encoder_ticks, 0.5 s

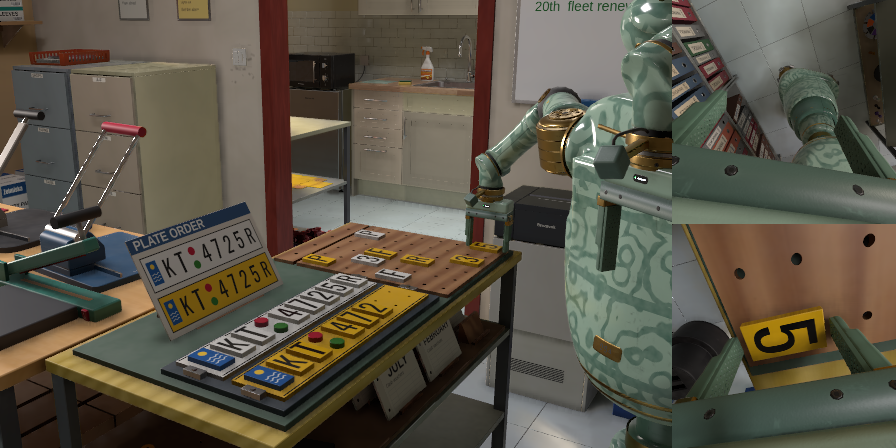R joints 83 130 -133 63 -66 59 -135, -122 -730 35, 2 0 -100, 57 -82 1, 89. L joints 138 59 -107 119 160 -121 100, 364 266 357, 0 0 -100, 0 -100 0, 110. Torso joints 374. Base. Camera 939 810 629, -37 -89 -28, -92 38 -1
2992,3524,540,2769,1292,2716,515,89,3620,2719,831,3400,3868,674,3184,110,374,0,0,2048

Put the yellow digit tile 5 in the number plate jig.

2979,3527,550,2775,1293,2721,514,65,3620,2719,831,3400,3868,674,3184,110,374,0,0,2048
